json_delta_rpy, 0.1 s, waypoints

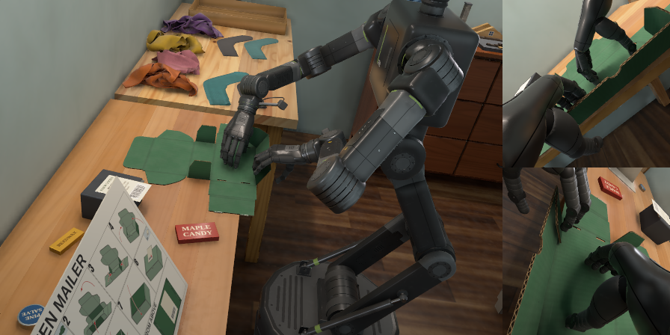R 414 -21 817, 1 -1 -100, 22 98 0, 84, tips 15 -3 124, 21 96 125, 4 96 125, -13 97 122, -27 96 107. L 318 65 828, 34 -4 -94, -93 11 -34, 54, tips 15 -12 124, 21 -81 125, 4 -82 125, -12 -82 122, -28 -84 110. Base. Camera 359 1249 1580, 1 -85 -53, -99 -9 13

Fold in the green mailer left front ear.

{"right": {"position": {"x": -0.4, "y": -1.5, "z": -7.9}, "rotation": {"roll": -1.6, "pitch": 1.0, "yaw": -0.6}, "grip": 0.92, "thumb": {"thumb_x": 0.1, "thumb_y": 0.1, "thumb_z": 0.0}, "index": {"index_x": 0.1, "index_y": 0.7, "index_z": 0.1}, "middle": {"middle_x": -3.0, "middle_y": 11.1, "middle_z": 0.3}, "ring": {"ring_x": 0.0, "ring_y": 0.2, "ring_z": 0.0}, "little": {"little_x": -0.2, "little_y": 1.7, "little_z": -0.1}}, "left": {"position": {"x": 1.2, "y": 0.7, "z": -1.2}, "rotation": {"roll": -0.1, "pitch": 0.0, "yaw": 0.0}, "grip": 0.57, "thumb": {"thumb_x": 0.2, "thumb_y": -0.4, "thumb_z": 0.0}, "index": {"index_x": -1.0, "index_y": 1.9, "index_z": 0.0}, "middle": {"middle_x": 0.0, "middle_y": -0.8, "middle_z": 0.0}, "ring": {"ring_x": 0.0, "ring_y": -0.3, "ring_z": 0.0}, "little": {"little_x": 0.3, "little_y": -0.3, "little_z": -0.3}}, "base": {"forward": 0.0, "left": -0.5, "turn_left": 0.0}}
